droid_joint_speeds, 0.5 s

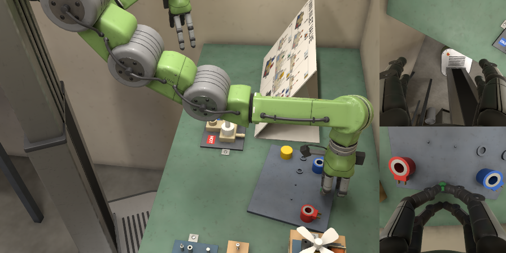R joints 26 34 12 44 144 110 56, 573 -435 50, 0 0 -100, 46 89 0, 4, tips 18 -9 147, 18 10 147, -18 6 146, -18 -6 146. L joints 2 -54 83 87 112 158 -160, 350 205 190, 0 0 -100, 0 -100 0, 126, tips 18 74 147, 18 -74 147, -18 -74 147, -18 74 147. Torso joints 832. Base. Camera 136 -987 908, 12 72 -69, 96 -25 -9

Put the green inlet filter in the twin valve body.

[-0.12, -0.57, 0.71, 0.41, -0.51, 0.86, -0.86, 1.00, 0.000, 0.000, 0.000, 0.000, 0.000, 0.000, 0.000, 0.000, 0.000, 0.000, 0.000, 0.000, 0.00, 0.00, 0.00, 0.00, 0.00, 0.00, 0.00, 0.00, 0.000, 0.000, 0.000, 0.000, 0.000, 0.000, 0.000, 0.000, 0.000, 0.000, 0.000, 0.000, 0.000, 0.000, 0.000, 0.000]
